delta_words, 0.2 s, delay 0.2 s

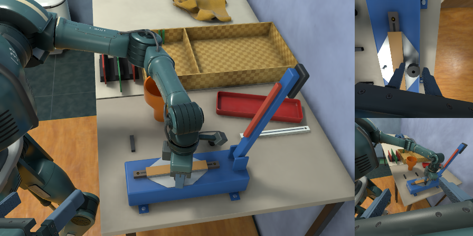R -181 488 273, 32 39 87, 91 -37 -17, 110. L 38 751 498, 0 100 -1, -7 -1 -100, 39. Base. Camera 847, 3 74 68, 100 -4 0

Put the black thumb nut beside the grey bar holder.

R right 0 L right 0 cw 51 B500500500
